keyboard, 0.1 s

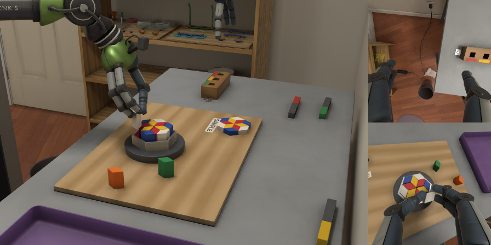R -97 376 858, 33 81 -48, -52 -27 -81, 12, tips 0 -15 145, 12 14 146, -12 15 147. L 130 344 1429, 10 99 4, -34 7 -94, 126, tips 0 75 145, 12 -74 147, -12 -74 147. Camera 491, 0 43 90, 100 0 0

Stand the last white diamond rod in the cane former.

R> d1 f3 x12
